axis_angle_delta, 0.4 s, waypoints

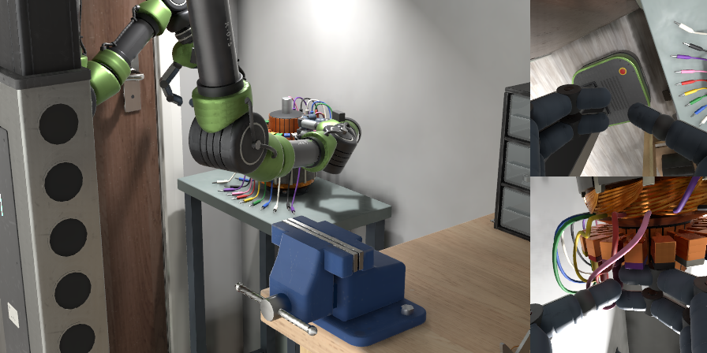R 562 111 170, 20 98 -2, -98 20 0, 0, tips 0 -7 128, 12 9 131, -12 4 131. L 335 272 209, -18 8 -98, 86 -47 -19, 13, tips 0 16 130, 12 -14 131, -12 -14 131. Base. Camera -619 -1353 672, 55 77 -32, 81 -59 -1

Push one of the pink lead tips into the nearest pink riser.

right position: -0.1 -0.1 0.1; rotation: 0.79 -0.62 0.00 0.2; gripper: 1.8; thumb: 0.0 -1.3 0.2; index: 0.0 0.8 -0.1; middle: 0.0 1.1 0.0
left position: 0.0 0.0 0.0; gripper: 1.3; thumb: 0.0 0.0 0.0; index: 0.0 0.0 0.0; middle: 0.0 0.0 0.0
base: 0.0 0.0 0.0
